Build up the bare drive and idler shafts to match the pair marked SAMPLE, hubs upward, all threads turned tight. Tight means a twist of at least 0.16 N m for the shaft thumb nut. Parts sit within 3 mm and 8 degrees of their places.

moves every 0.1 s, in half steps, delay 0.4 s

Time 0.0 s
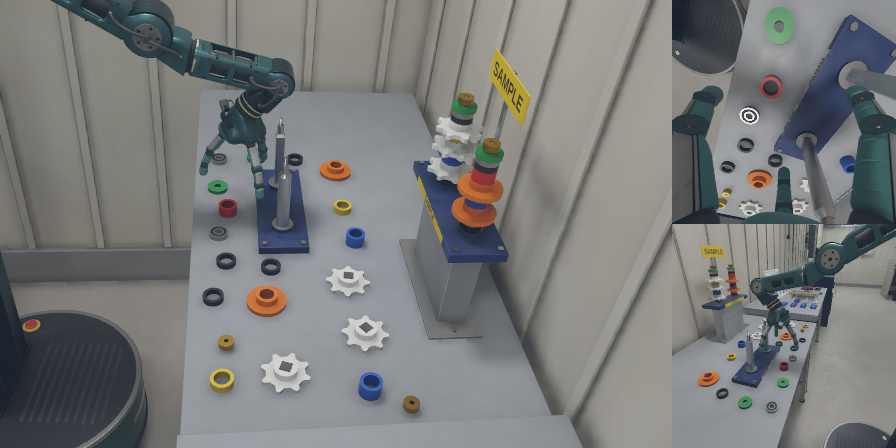C539 R470723565500600500600500502148t500416653i573542653m427542653e427640558

hold
R509500492500502496500t500506500i495497500m505497500
R521502481498504489500t500512500i490494500m510494500
R541502467498508480500i490494500m510494500
R559498454497510472500t500509500i491495500m509495500
R572492448498510466500t500506500i491495500m509495500
R575484451499508463500t500505500i492495500m508495500
R578476451499508463500t500505500i497498500m503498500
R575472451499508463500t500506500i497498500m503498500
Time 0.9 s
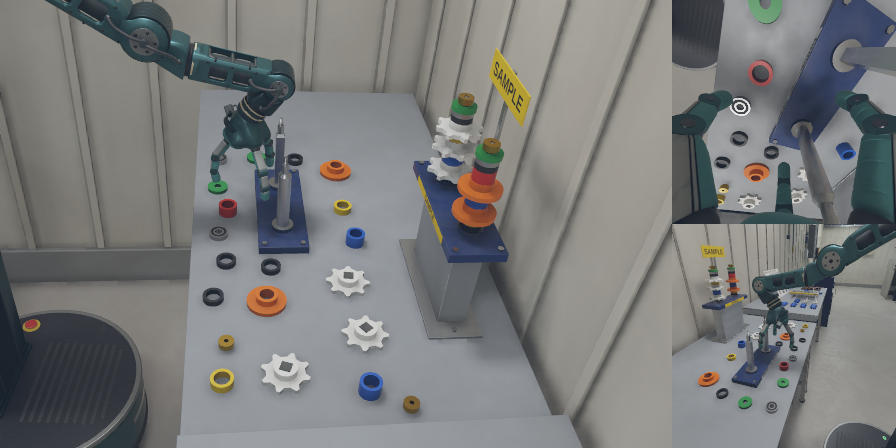C539 R478723559513599498599487497127t500428653i562536653m438536653e426642554

R573468443501508462500t500505501i488493500m512493500
R564470436499506463500t500498500i499499500m501499500
R561466443501506462500t500501500
R561460462503504461500t500501499
R559456474505504462500i502501499m498501499
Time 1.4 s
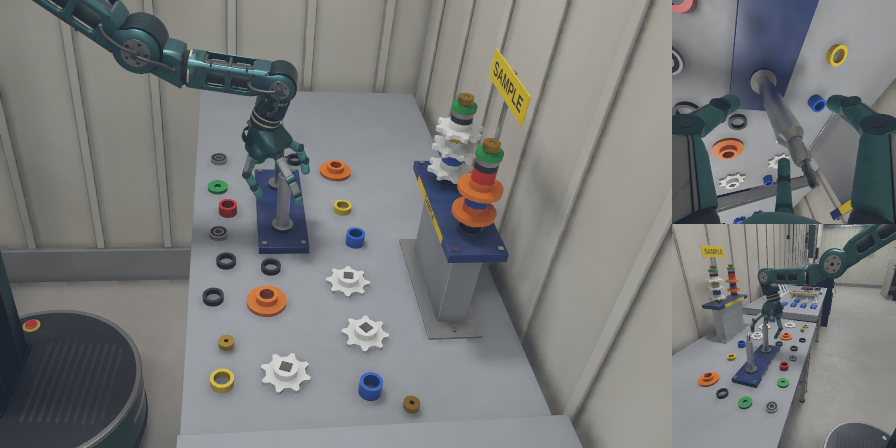C539 R499717545544590496589456490107t500437653i553530653m447530653e424645547

R556454481505502462500
R550454478504502463500
R545454473503504461500
R541452467503506461500
R536446462501504462500
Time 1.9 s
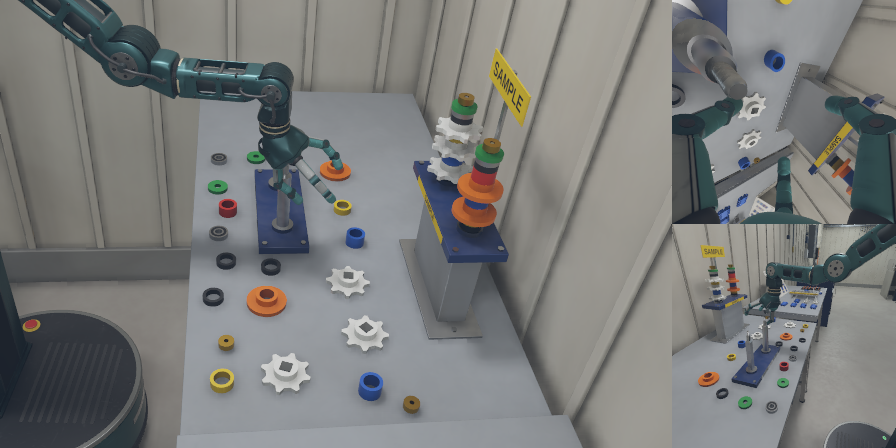C539 R516705534571570496569429485107t500438652i553531652m447531652e421648541

R531444463499504463500
R527442463499506463500
R519450470501506469500
R513462478498504478500
R506478487499502487500
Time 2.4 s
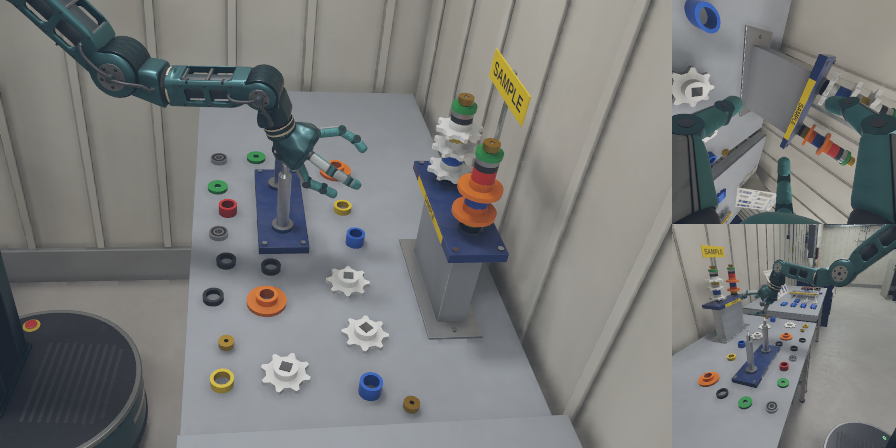C539 R527691525591542493540410482107t500438652i553531652m447531652e417652538

R501492495
hold
hold
Rt500501500i499499500m501499500
R497500495505506501500t500507500i494497500m506497500
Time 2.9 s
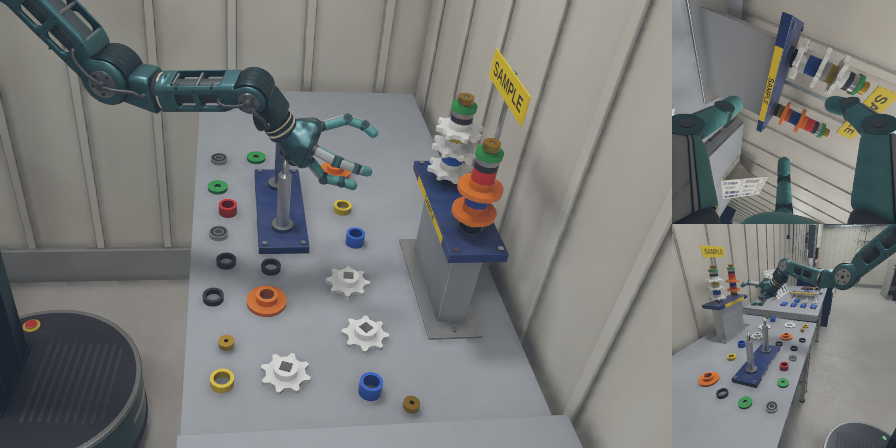C539 R530682520596526490524405481107t500438652i553531652m447531652e414654536

R492500486513512502500t500512500i489494500m511494500
R484498477518520503500t500511500i489494500m511494500
R478500471523526503500t500507500i489494500m511494500
R476500468527528503500t500504500i490494500m510494500
R474502469527528503500t500506500i496498500m504498500
R473502470526528505500t500504500i496498500m504498500
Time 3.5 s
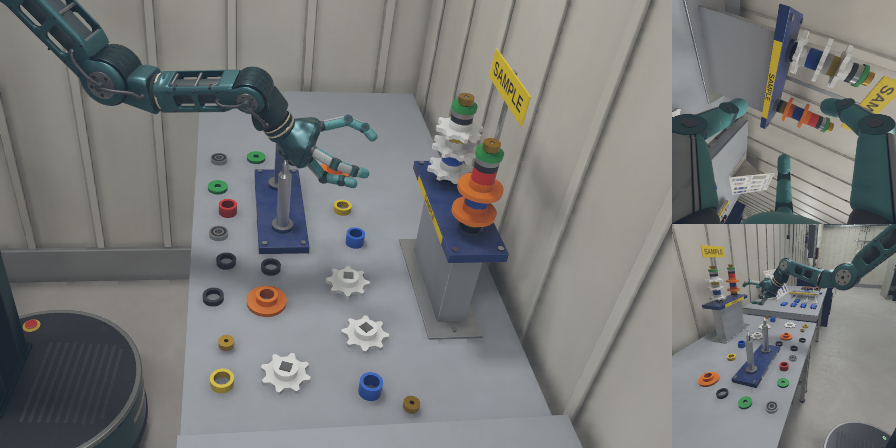C539 R528682517594529483522408469084t500449652i543525652m457525652e413655536

R472504472526528505500t500505500
R469504474528530504500t500505500
R468508477526530505500i496498499m504498499
R466508478526528505500t500511497i486492496m514492496
R464506479526528505500t500503500i497498500m503498500
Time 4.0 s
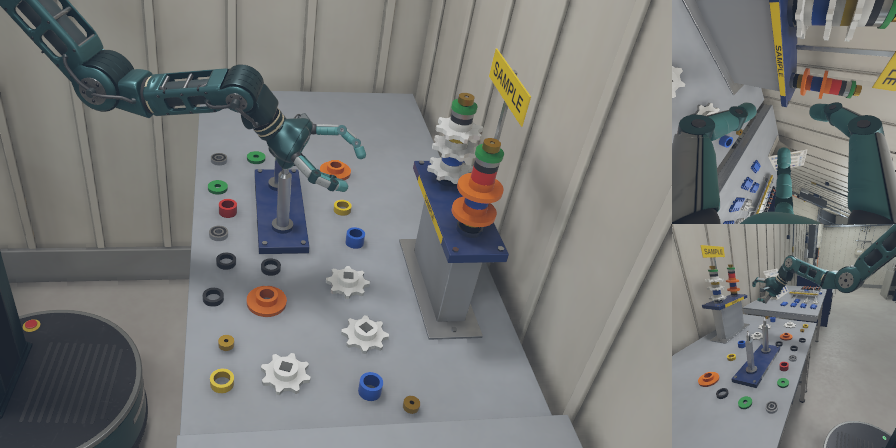C539 R520683508587538467514419443068t500456653i536521652m464521652e410657534

R462508483526528505500t500499500i503502501m497502501
R461510486527528507500
R460510487527528507500
R461508488527528507500
R457508491526528508500
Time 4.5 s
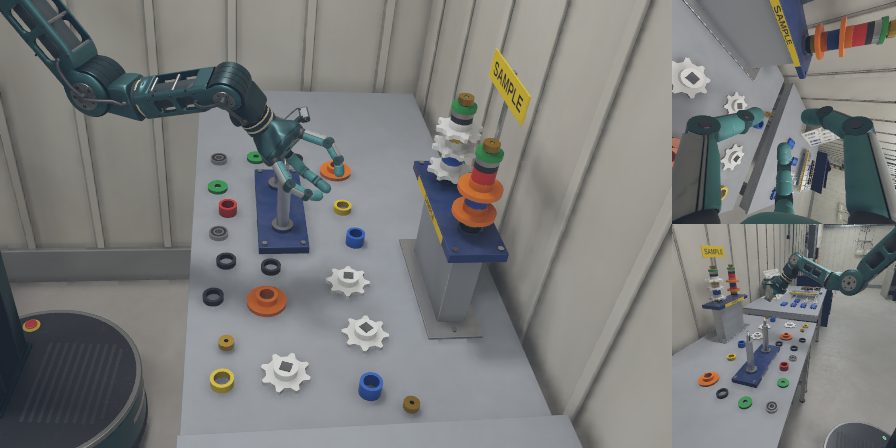C539 R511685503576550458501435424055t500462652i530517651m470517651e406660533

R456508493526528508500
R454510497526528508500
R453510500527528510500
R453508502527528510500
R453506502527528510500
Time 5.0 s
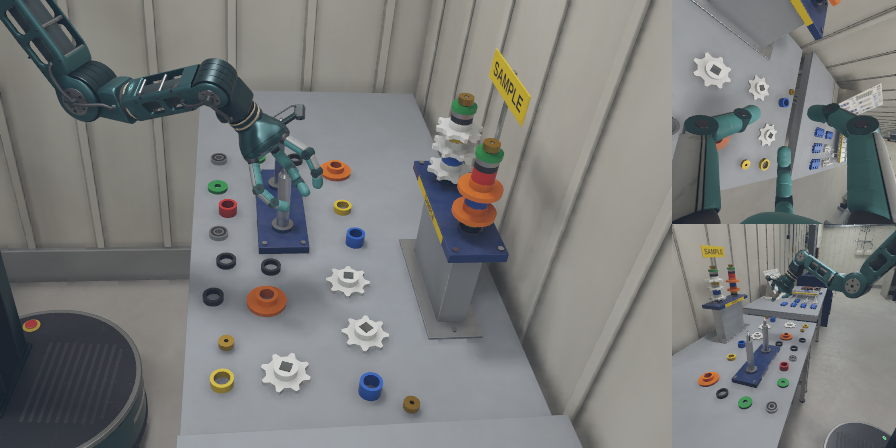C539 R500688500560566455484454413064t500460652i535520652m465520652e403662532

R453506507527526510500
R451506508526526512500
R449506512526528512500
R448504514526528512500
R449504516526528512500
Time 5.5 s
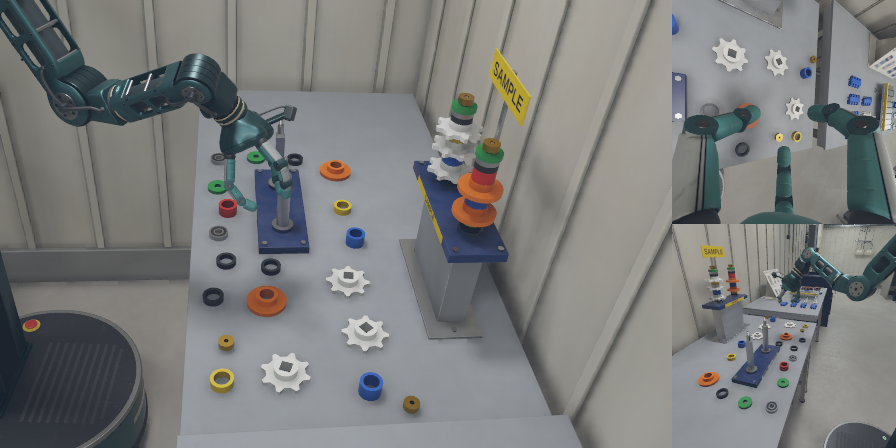C539 R487690501543581460464474410064t500460652i535520652m465520652e399665532

R449502516526528512500
R446500518526526512500
R445498521525526515500
R446496523525528515500
R447494524525528515500
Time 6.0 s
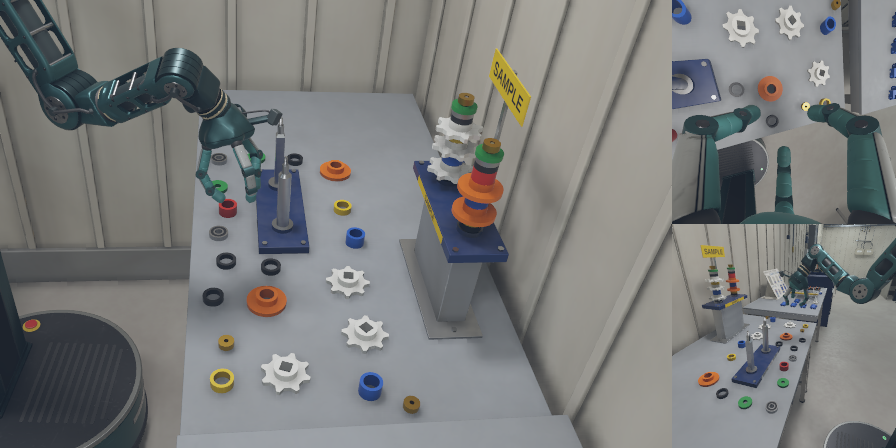C539 R472692506525593472444490418064t500460652i535520652m465520652e395667531

R446496527524526516500
R449494528524524516500
R461494521519520512500
R474494515512514509500
R486498508
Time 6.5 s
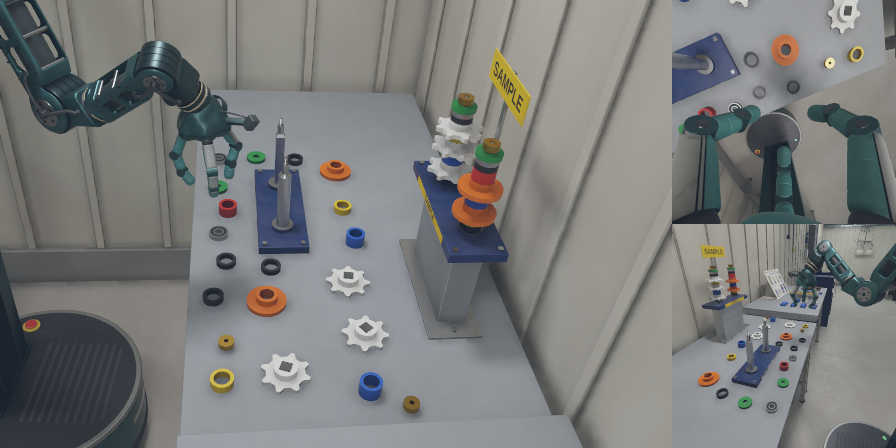C539 R457691512507599490426499433064t500460652i535520652m465520652e391669531

hold
hold
hold
B503500502
B513500508
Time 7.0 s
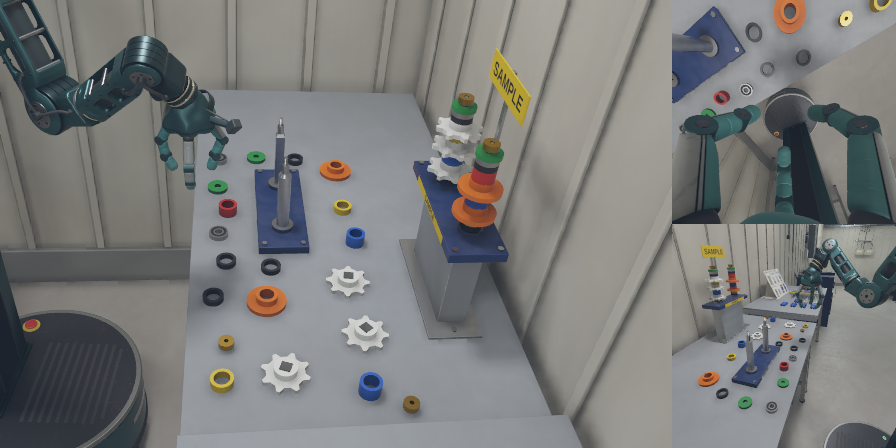C539 R451690516500600500419500441064t500460652i535520652m465520652e389670532

B528500517
B542501525
R515506502 B552502532
B559502536
R505502504 B562502536
B561502535
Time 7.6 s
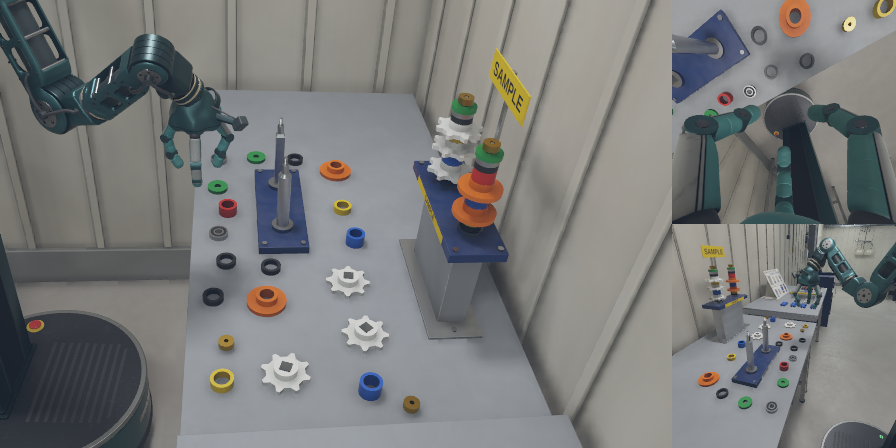C539 R458689520501600500421501438064t500460652i535520652m465520652e400670534

B555502533
B546501527
B534501520
B520500512
R492496495
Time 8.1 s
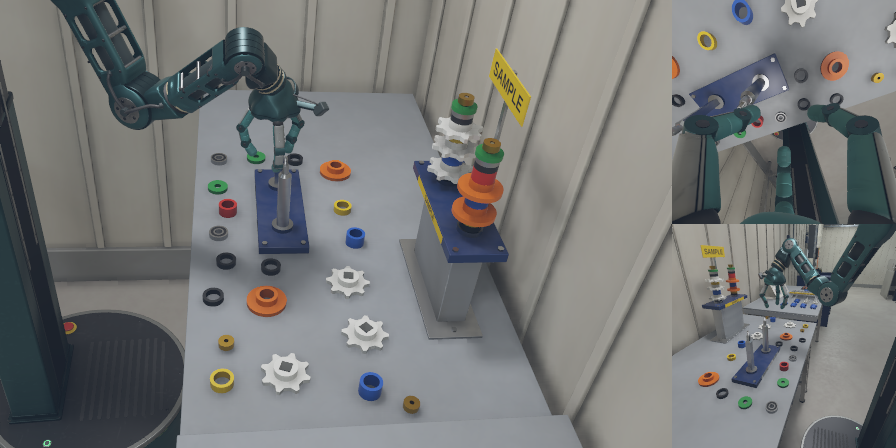C539 R494690539500600500430500429064t500460652i535520652m465520652e432670545

hold
hold
hold
hold
hold
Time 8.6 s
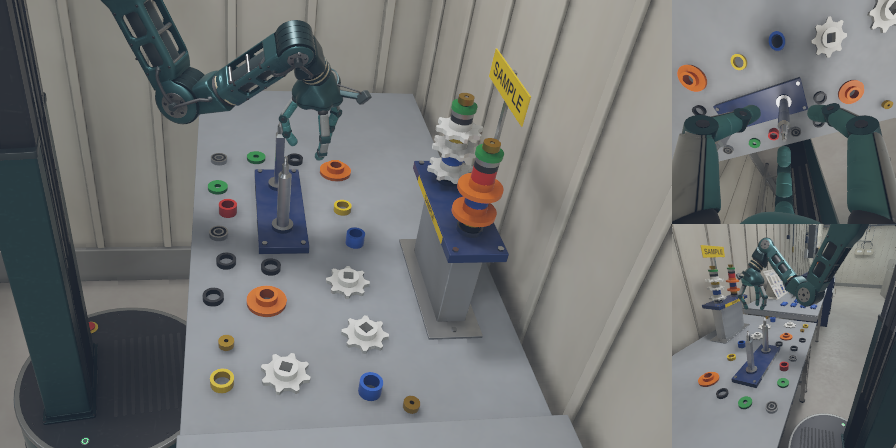C539 R507690548500600499434499425064t500460652i535520652m465520652e442670549

hold
hold
hold
R487512487500502500500t500501500i498499500m502499500
R476528472500504500500t500505500i493496499m507496499
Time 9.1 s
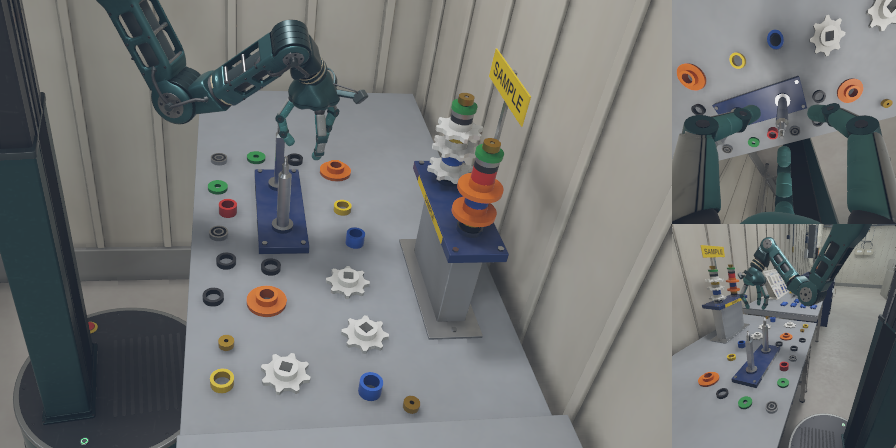C539 R506690547500600500434500425064t500460652i535520652m465520652e442670549

R463546452500506500500t500502500i497499500m503499500
R450556439500508500500t500500501i501501500m499501500
R441562432500508500500
R441564432500508500500t500498500
R443564431500508500500
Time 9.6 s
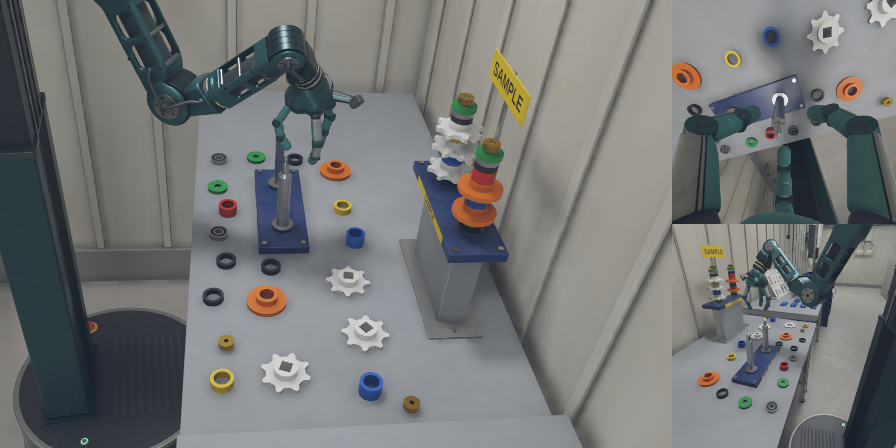C539 R502694544500600500432500426057t500462652i532518652m468518652e436672548

R446564432500508500500
R444564433498508501500
R443564431498510501500
R442564430498510501500
R443564431498508501500
